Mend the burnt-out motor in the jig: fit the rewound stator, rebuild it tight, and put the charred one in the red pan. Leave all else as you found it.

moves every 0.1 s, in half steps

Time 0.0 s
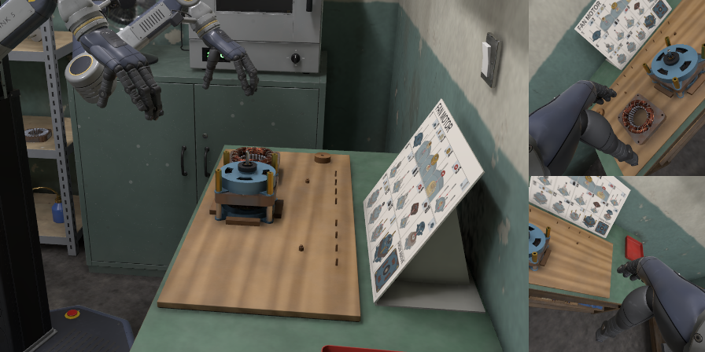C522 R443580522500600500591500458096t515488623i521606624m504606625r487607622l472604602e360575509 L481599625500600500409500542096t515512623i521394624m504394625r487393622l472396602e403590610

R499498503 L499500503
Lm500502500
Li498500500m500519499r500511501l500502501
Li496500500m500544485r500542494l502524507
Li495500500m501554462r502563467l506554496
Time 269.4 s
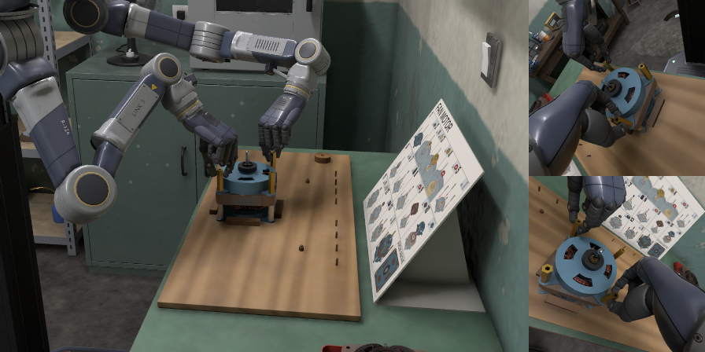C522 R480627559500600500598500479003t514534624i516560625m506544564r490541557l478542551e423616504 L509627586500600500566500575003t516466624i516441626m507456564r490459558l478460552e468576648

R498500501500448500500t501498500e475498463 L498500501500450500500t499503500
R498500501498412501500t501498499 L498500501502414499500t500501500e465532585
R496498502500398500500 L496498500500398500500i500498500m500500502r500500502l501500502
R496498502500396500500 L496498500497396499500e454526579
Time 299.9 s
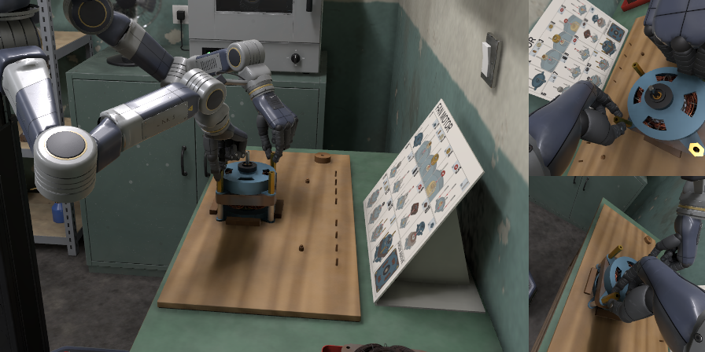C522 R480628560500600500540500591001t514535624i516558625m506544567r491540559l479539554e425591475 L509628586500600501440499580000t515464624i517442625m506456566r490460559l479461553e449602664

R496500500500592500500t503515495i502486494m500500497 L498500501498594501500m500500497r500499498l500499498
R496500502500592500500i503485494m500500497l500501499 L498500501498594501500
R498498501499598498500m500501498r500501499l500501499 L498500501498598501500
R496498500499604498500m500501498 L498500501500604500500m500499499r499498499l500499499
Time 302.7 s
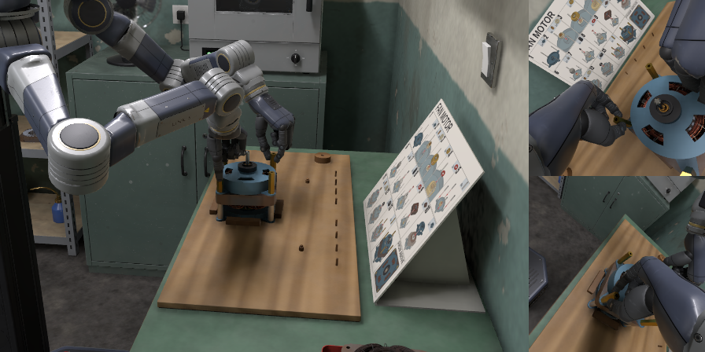C522 R480628559500600500514500599001t515535624i516558625m507544570r490541562l479540556e429587476 L509628586500600501421500561000t515464623i516442625m507456571r490460562l479461557e448604663

R496500500500592500500t501508497i501493497m500500497r500500497l500500498 L498498501500594500500m500500497
R496500502500590500500t502510497i501491497m500500497l500500498e474528500 L498498501498592501500m500500497r500499497l500500498
R496500502500592500500t503511496i502489496m500500497r500501497l500501498 L498498501498592501500m500500497l500500498
R496498502500596500500t503513496i502487496m500500497l500501498 L498498501498596501500
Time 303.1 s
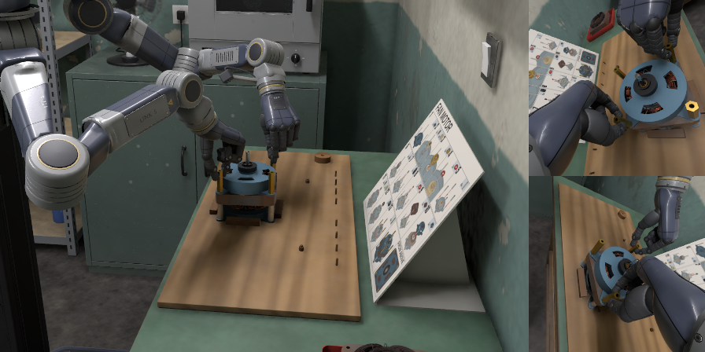C522 R480628559500600500568500573001t514536623i516558624m507544566r490540559l479540553e422594476 L509628586500600501470499595000t515464623i516442625m507456567r490460559l479461554e453596664

R496498502499600498500t503514495i502486495m500500497 L498498501500602500500m500500497r500499498l500499498
R498498501497606499500m500501498r499501499l500501499 L498498501500606500500
R497498499498608501500r499501499e559534590 L498498501500608500500
R496498500497582499500l500501499 L498498501498580501500m500499498r500499499l500499499
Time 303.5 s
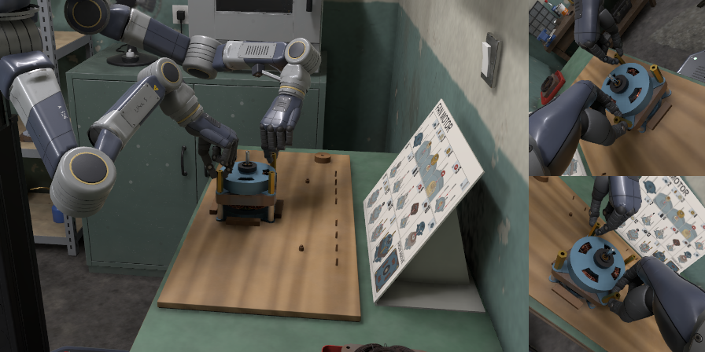C522 R480628560500600501600500495001t513536623i516559625m507545563r490542557l478541551e430603490 L508628586500600501555500583000t518464623i517443625m507456564r490459557l478460552e465585650

R496498500497538499500 L500496500500536500500
Rt504511497i502488496r500501499
Rt501510497i502486495 L499498498501500497500t496488496r500499499
hold
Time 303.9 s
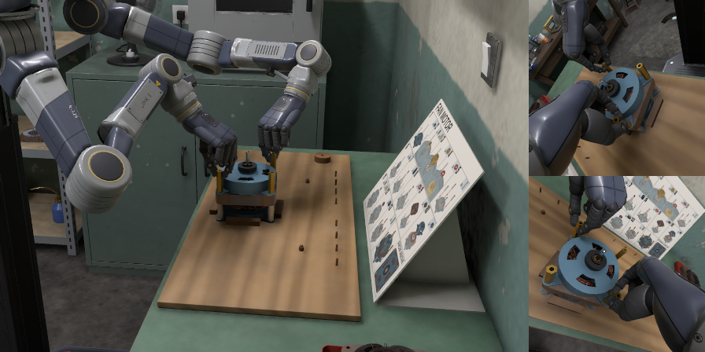C522 R480627560501600501598499478000t517538623i516559625m507545563r490543556l478542551e432604495 L508628586499600500568501573000t519463623i517443625m507455563r490457556l478459551e467582645

R498500494t500505499i501493498 Lt498494498i501507498
R498500494498496501500t500499500i500500499 L499498498501494497500t500500499i500499500r500501501
R498500494498474501500t500498500i500502500 L499500498502472499500t500501500i500498500
R498500496498442501500e472482447 L499500498502438499500t500502500i500497500e474532555
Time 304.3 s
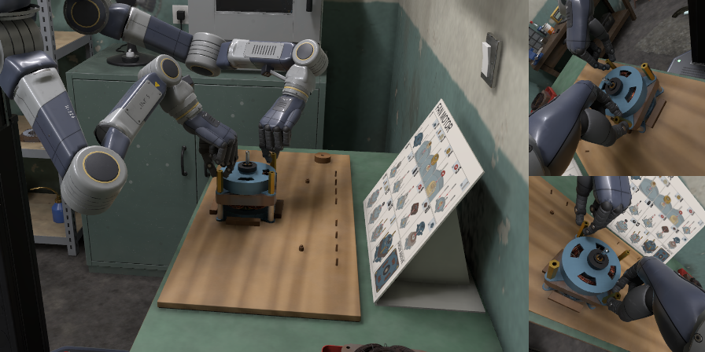C522 R480628560501600500600499492002t517536624i516560625m507545563r490543556l478542551e431604493 L509628586500600501556500583002t519465624i517441625m507455563r490458557l478459551e466584647

R498500496498420501500 L497500499501416497500
R497500497498412501500 L498500501499410498500
R497500499500410500500t499501499e469458439 L498498501498408501500
R499500498500410500500t499501499 L498498501500408500500
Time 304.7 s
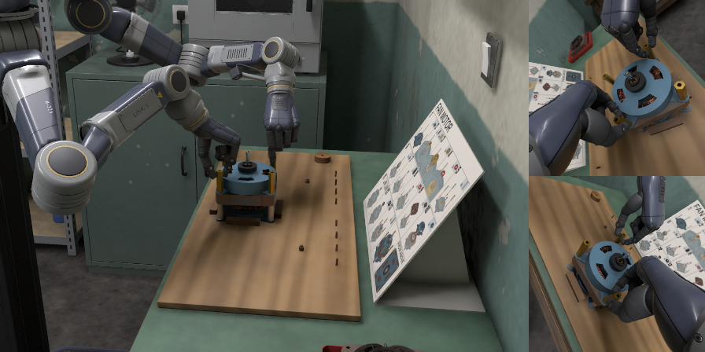C522 R480628560500600499584500555003t517535623i516561625m507545563r490543556l478542551e424597479 L509628586500600501490499600004t519466624i517439625m507455563r490458557l478459551e456594661

R498500496500410500500 L497500499499408498500e460530533
R499498498502410499500 L497500499499408498500
R502498499502410499500 L496498500498408501500
R502498499502410499500t498498501i499501501m500499503r500499503l500499502 L497498499498408501500t497501500i499500500m500501503r500500502l500501502
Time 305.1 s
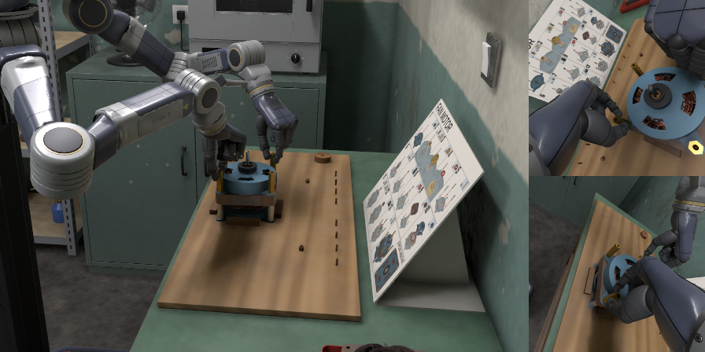C522 R480628559500600499531501595003t517535623i516561625m507545563r490543556l478542551e425588474 L508628585500600500428500570004t519466624i517439625m507455563r490458557l478459551e449601666

R500496500502432499500t498496501i500497500m499499511r500497510l501497509 L500498500500432500500t496498501i499504500m499501512r500501509l501502509
R499498503503468501500t499496501i500496500 L499500503502468499500l501502508
Ri501494500 Lt498497500i500505500
Ri501495500 L496500502t500497499i501503499
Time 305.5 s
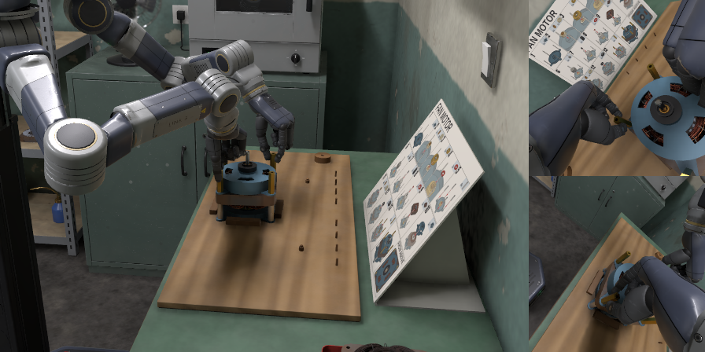C522 R480628560500600501509499600005t515531624i516558626m506544574r490540566l479539559e430587476 L509628586500600500414500552002t515466625i516441626m506456574r490459566l479461559e448603663

R497498499t500502500i500498499 Lt501491497i502510496m500500498r500500499l500500499
Rt501508498i501493497m500500499r500501499l500500499 Lt502485495i503516494m500500497r500500497l500500497
R499498498499518498500t501514496i502487494m500500497r500500497l500500497 L498498501500518500500t502484494i503517493m500500497l501500497
R497498499499544498500t501515495i503484493r500500497l501500497 L498498501500544500500m500500497r500500497l501499497
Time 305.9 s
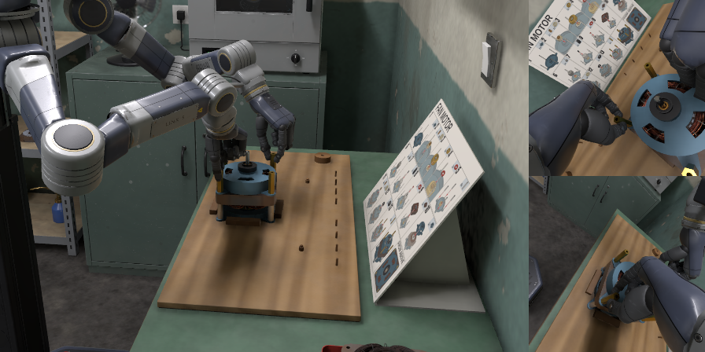C522 R480628560501600500519500598001t515534623i516556625m506544572r490540564l479539558e429587476 L509628586500600501420500560000t517464624i517442625m506456571r490459563l479461557e448603663

R497498499500560500500i503485494m500500497r500500497l501501497 L496498500500560500500i502517493m500500497r500500497
R497498499500564500500i503485494m500500497r500500497l501501497 L496498500500564500500t500485495m500500497l500500498
R497498499500564500500t504514496m500500497r500500497 L497498499498564501500t499486495m500500497r500500497l500500498e518474507
R497498499500564500500m500500497r500501497l500500498 L496498500498564501500
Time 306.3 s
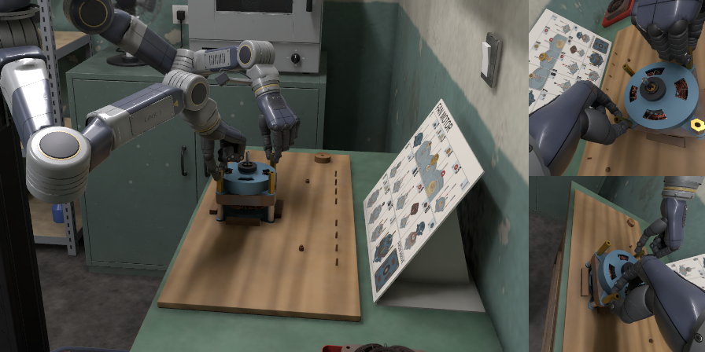C522 R480628560500600500562500578000t512535623i518556625m506544568r490540560l479540554e423589474 L509628586500600500457500590000t519463624i516442625m506456568r491459559l479460554e450598666

R500498500500548500500t507514496m500500497r500501497l500500498 L496498500500548500500t496485495m500500497r499499497l500499498
R500498500500522500500t507511496i500487495m500500497l500500498 L501498502500520500500t497487496i502515495m500500497l500499498
R501498497t502508497i500489496m500500497r500501498l500501498 L501498502500504500500t498486495i503516494m500500497
Rt500509497i501488495m500500497e503492497 Lm500500497r500499499l500499499
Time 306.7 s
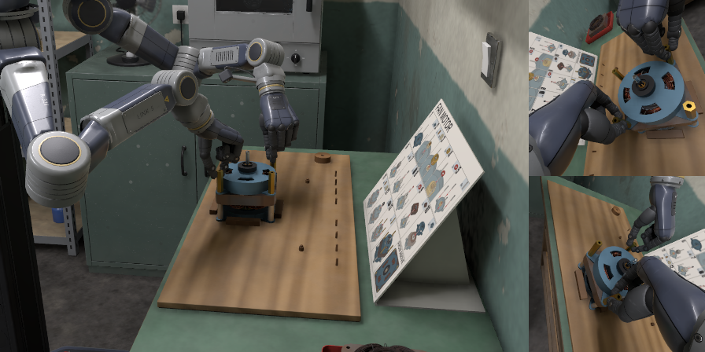C522 R479628560500600501574500567000t517536623i516555625m506544564r490541557l479541552e423592475 L508628585500600500472500596000t518463624i516444625m506456564r490459557l478459552e453596665

R502498495499500498500t500511497i502486495m500501498r500501499l500501499 Lm500499498
Rt500512496i502486494r499501499l500501499 Lr500499499l500499499
Rt500511496 Li502515494
R502492495t500505498i501494497r500501500 L503490501t499494498i501507498
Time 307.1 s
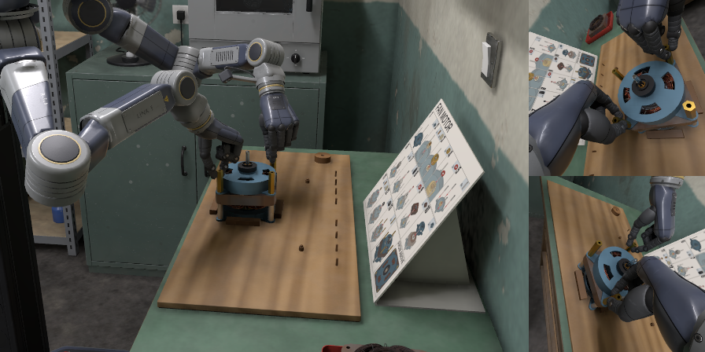C522 R479628560500600501574499567000t517537623i516555625m506545563r490542556l478542551e423591474 L508628585500600500472500596000t518463624i517444625m506455563r490458556l478458551e453596665

R502484495t500499500i500501500m500499500r501499501l500499501 L503476503t500501500i500499500m500501500l500501501
R500466496t500498500i500502500 L500452504500496500500t500502500i500499500r500500501
R498450494t500497500i500503500 L493428509500492500500t499503500i500498500
R491440489498504501500t500496500i500502500 L472428525500480500500t499506500i499495500m500500502r500501502l501500501e497478529
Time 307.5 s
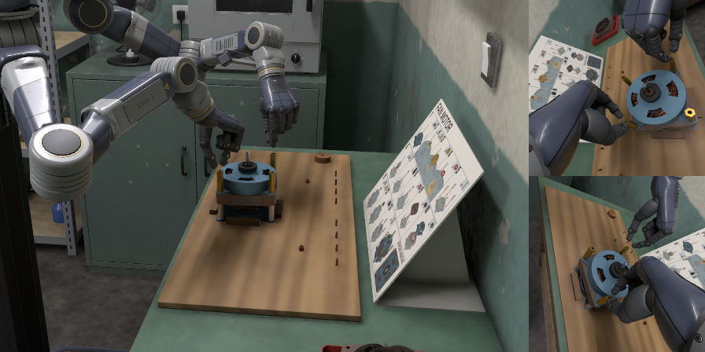C522 R480620559501600500575499567003t517534623i516558625m506544563r491541557l478541552e425588474 L507616587500600500468500595002t518465624i517442625m506456563r490458557l478459552e454593666

R483436475500512500500t499488501i499513501m500501504r500499502l501499503 L446442547502464499500t498514500i499486500m500501505l501500502
R472442460500520500500t499482501i499520501m500499504r500499506e480474474 L431460562502452499500t498519500i499481500m500501504r500502506l501502505
R462458447501526502500m500499508e462480468 L424470566500448500500i499485500m500501506
R460468437501530502500t499491500m500499507l500499505 L424476566498446501500t499508500m500500506l500500503
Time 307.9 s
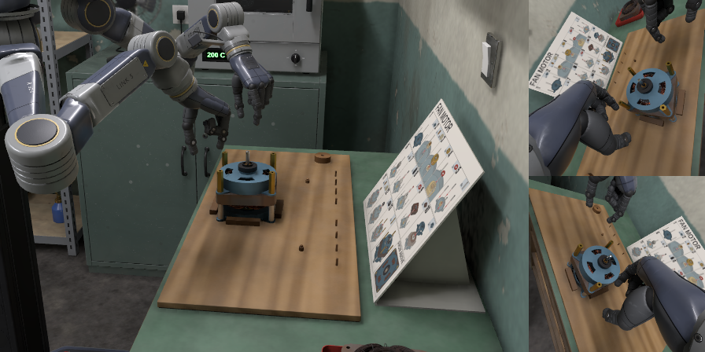C522 R474609551501600500583499556027t516518624i515576626m506543568r491540562l479540554e420583468 L495609599501600500440500580028t516483624i515423626m506457568r490460562l479461556e445595678

R462472432500532500500i500503500r499500502 L426478565501444502500m500500506r500499503l500500502
R464478437498530501500m500500503r499500502 L429480563501448502500i500499500r500500502
R468480446498526501500r500500502 L433482562501452502500r500500502l500500502
R476484460498518501500r500500502l501500501 L445486550501460502500
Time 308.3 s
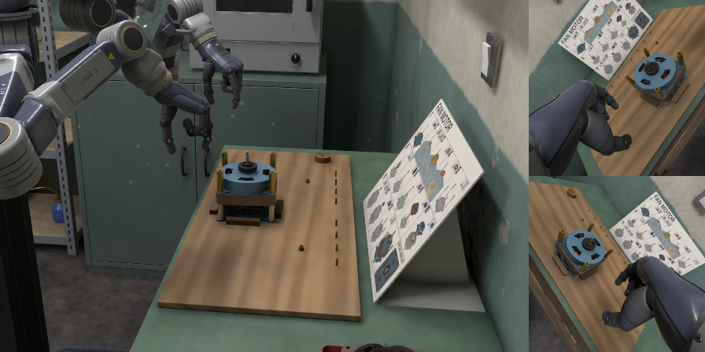C522 R466603536501600500594499534032t515514624i515579626m506543574r490540565l478539559e408582463 L477604614501600500412501547032t515486624i515421626m506457574r490460565l478461559e433599685

R484490474501512502500 L464490533501472502500r500500501e484496513
R492496486501506502500 L482494519501484502500
R496498495 L492498508
hold
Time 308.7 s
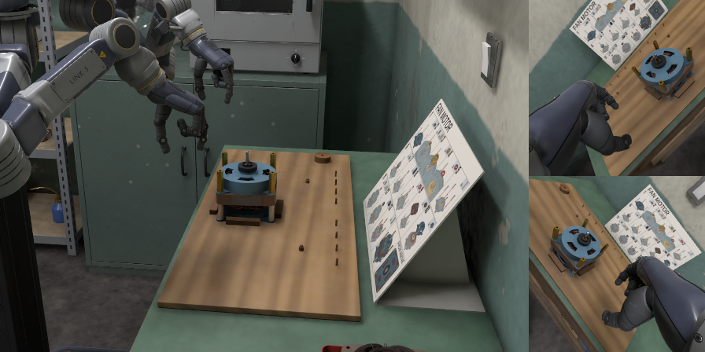C522 R465603533500600501595500530032t515514624i515579626m506543574r490540566l479539560e404582462 L474603617500600500408500538032t515486624i515421626m506457574r490460566l478460559e430599687

hold
hold
hold
hold
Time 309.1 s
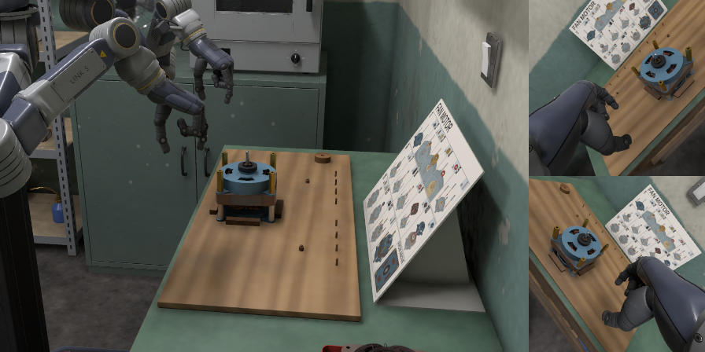C522 R465603533500600500595500530032t515514624i515579626m506543574r490540566l479539560e404582462 L474603617500600500408500538032t515486624i515421626m506457574r490460566l478460559e430599687

hold
hold
hold
hold
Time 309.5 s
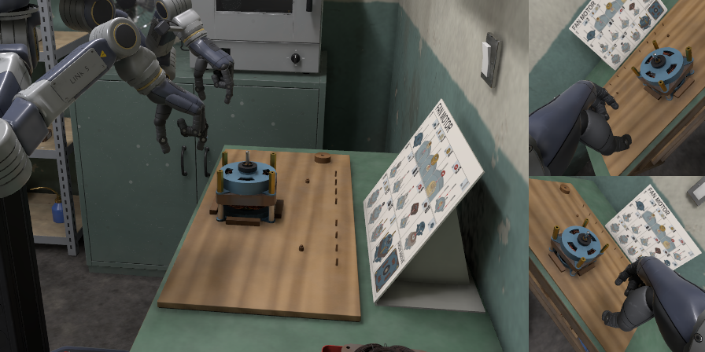C522 R465603533500600500595500530032t515514624i515579626m506543574r490540566l479539560e404582462 L474603617500600500408500538032t515486624i515421626m506457574r490460566l478460559e430599687

done
